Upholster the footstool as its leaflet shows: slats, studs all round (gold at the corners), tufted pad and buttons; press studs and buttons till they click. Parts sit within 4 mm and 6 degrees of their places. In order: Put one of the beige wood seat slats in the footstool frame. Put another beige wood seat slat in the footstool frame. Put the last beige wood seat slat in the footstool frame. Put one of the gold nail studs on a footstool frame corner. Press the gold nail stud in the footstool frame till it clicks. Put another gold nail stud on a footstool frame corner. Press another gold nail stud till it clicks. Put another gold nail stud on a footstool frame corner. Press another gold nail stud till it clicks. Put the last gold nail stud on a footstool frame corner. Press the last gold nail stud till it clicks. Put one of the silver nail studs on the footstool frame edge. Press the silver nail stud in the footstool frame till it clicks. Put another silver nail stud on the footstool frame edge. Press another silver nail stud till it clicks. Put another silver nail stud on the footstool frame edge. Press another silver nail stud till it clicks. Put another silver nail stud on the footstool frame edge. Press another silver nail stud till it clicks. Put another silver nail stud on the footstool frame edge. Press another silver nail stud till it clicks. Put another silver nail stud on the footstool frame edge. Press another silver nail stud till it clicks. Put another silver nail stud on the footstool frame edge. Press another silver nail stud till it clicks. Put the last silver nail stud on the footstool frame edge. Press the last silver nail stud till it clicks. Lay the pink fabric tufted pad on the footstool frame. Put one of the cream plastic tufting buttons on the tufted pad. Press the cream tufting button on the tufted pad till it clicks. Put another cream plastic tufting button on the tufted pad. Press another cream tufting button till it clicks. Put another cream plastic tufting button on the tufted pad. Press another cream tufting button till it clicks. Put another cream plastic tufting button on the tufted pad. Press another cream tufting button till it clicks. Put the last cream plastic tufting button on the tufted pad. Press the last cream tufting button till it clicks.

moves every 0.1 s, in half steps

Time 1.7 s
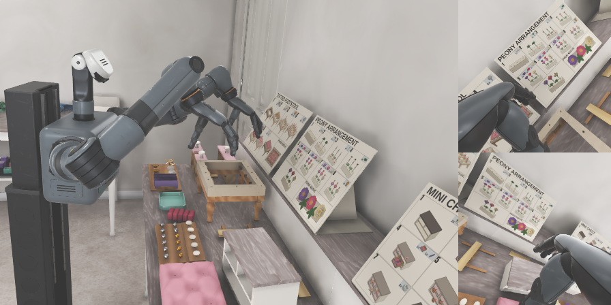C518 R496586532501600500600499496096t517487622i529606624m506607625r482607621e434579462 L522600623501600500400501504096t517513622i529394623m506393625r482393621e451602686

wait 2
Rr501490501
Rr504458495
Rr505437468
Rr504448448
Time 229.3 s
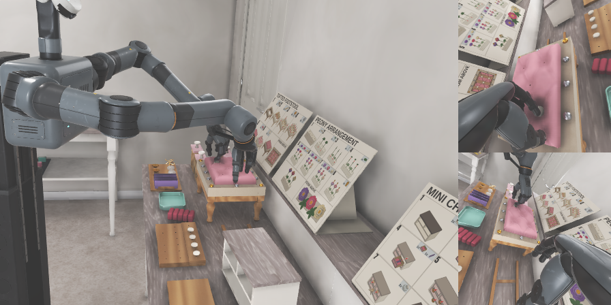C518 R520616562500600500531500595076t517501624i528593625m506593625r487540566e442559489 L498638661491597524422478558014t517477623i525437623m506456574r487460567e411545692

R502502504 Li501489503
Li501487504
R504502503 L496514505i501486503
L496500505i501484503
L497484499i501484503
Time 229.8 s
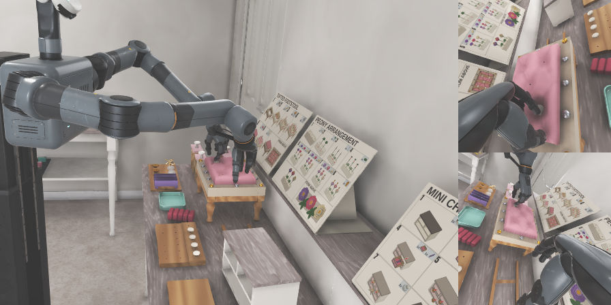C518 R520616563500600500531500595076t517501624i528593625m506593625r487540566e442560489 L497637662490596524422477558017t517477623i525432625m506456574r487460567e410544693

R503500501 L497472472500502500500i501486502
L493466440497504499500i501491501
L485478413496504497500i499505499
L482494397495506496500i499509499
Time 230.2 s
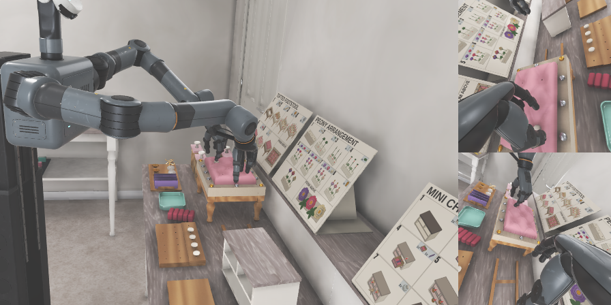C518 R520616563500600500531500595076t517501624i528593625m506593625r487540566e442559489 L495632648492597523423479561021t517477623i526424626m506456574r487460567e410543692

L479504396495506496500i499509499
L482504397493506495500e527512490
L482506397493506495500e532512488
L481506392494506494500e539518484
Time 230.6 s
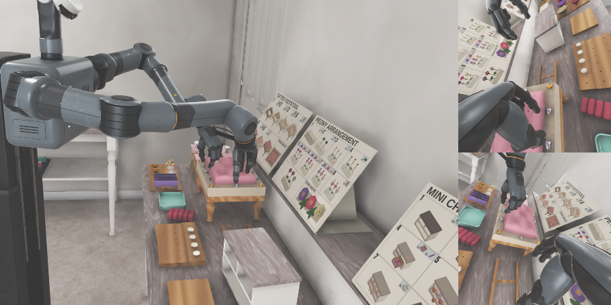C518 R520616563500600500531500595076t517501624i528593625m506593625r487540566e442560489 L491633625497598519425485565018t517477623i526430625m506456574r487460567e415546690

L481512395495506496500
L480522398494506497500
L482534401493506495500
L484546409493506495500
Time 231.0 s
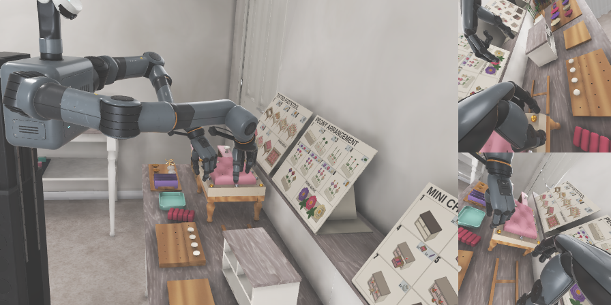C518 R520616563500600500531500595076t517501624i528593625m506593625r487540566e442560489 L488638603501599515428490568018t517477623i526430625m506456574r487460567e426554685

L486560417493506495500
L486570422493506495500
L486578426493508495500e531574461
L488582434493506495500
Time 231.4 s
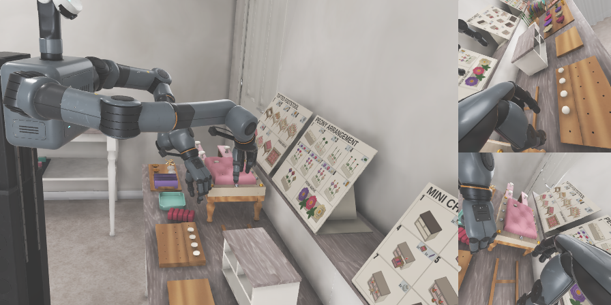C518 R520616563500600500531500595076t517501624i528593625m506593625r487540566e442560489 L485654586505599510431496572018t517477623i526430625m506456574r487460567e434569677

L489582440493506495500
L488574447495506496500
L492558468496504497500
L496544484
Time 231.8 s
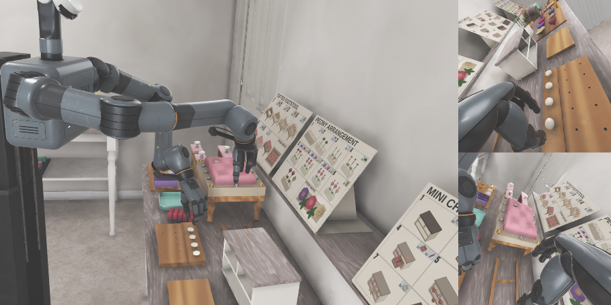C518 R520616563500600500531500595076t517501624i528593625m506593625r487540566e442560489 L484668576507600507433499574018t517477623i526430625m506456574r487460567e436584669

L500524496499500498500
hold
hold
hold
L500510500
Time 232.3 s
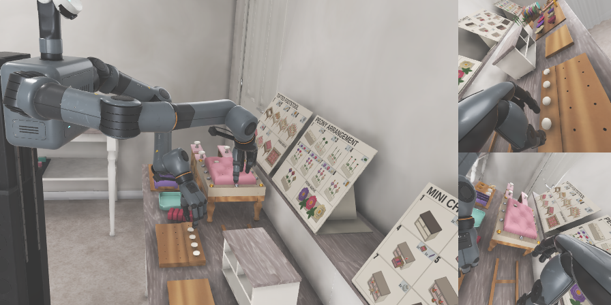C518 R520616563500600500531500595076t517501624i528593625m506593625r487540566e442560489 L484670576507599507433500574018t517477623i526430625m506456574r487460567e436586668

L500520500
L498524501
L500524500
L500520500
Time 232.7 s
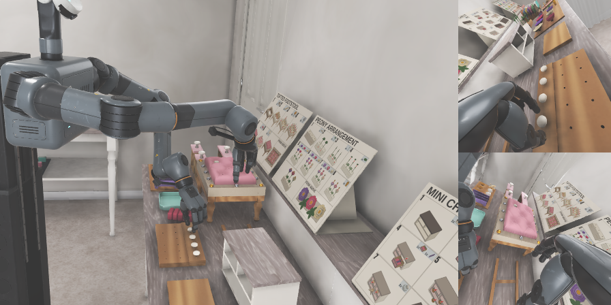C518 R520616563500600500531500595076t517501624i528593625m506593625r487540566e442560489 L484675576507600507433500574018t517477623i526430625m506456574r487460567e435589667

L500512500
L500504500e502498499
Le504496498
hold
